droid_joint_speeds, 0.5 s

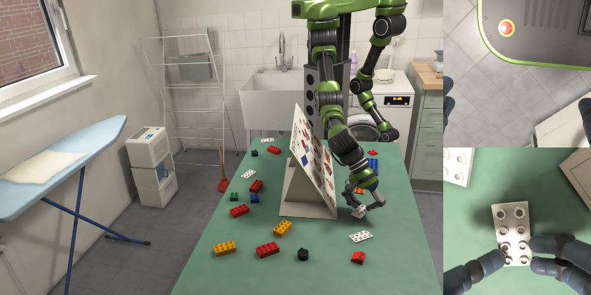R joints 36 53 42 35 -67 124, 705 -590 906, 7 1 -100, -97 -25 -7, 21, tips 0 -19 129, 12 19 130, -12 19 130. L joints 0 -29 79 0 -87 0, 104 219 511, 4 0 -100, -100 0 -4, 126, tips 0 75 145, 12 -74 147, -12 -74 147. Torso joints 592. Base. Camera 1329 -1341 1627, -82 36 -44, 44 89 -11

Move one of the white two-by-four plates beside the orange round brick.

[-0.04, -0.01, 0.13, -0.04, -0.07, 0.11, 0.95, 0.000, 0.000, 0.000, 0.000, 0.000, 0.000, 0.000, 0.000, 0.000, 0.00, 0.00, 0.00, 0.00, 0.00, 0.00, 0.00, 0.000, 0.000, 0.000, 0.000, 0.000, 0.000, 0.000, 0.000, 0.000, 0.000, 0.000, 0.000, 0.000]
